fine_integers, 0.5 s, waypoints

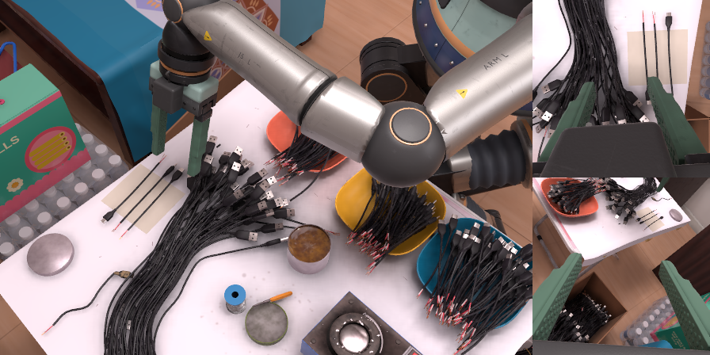R 460 -146 225, 10 87 -49, 93 9 35, 80. L 555 287 122, 19 26 -95, 83 -56 2, 53. Camera 422 748 756, 1 -56 -83, -100 0 -1
46045,-14553,22496,-13983,-18846,-11874,8000,55487,28684,12196,-26199,-13942,-4463,5331

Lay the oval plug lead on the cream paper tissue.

46043,-14551,22500,-13992,-18852,-11872,8000,53738,28763,13360,-26139,-13884,-4382,7031
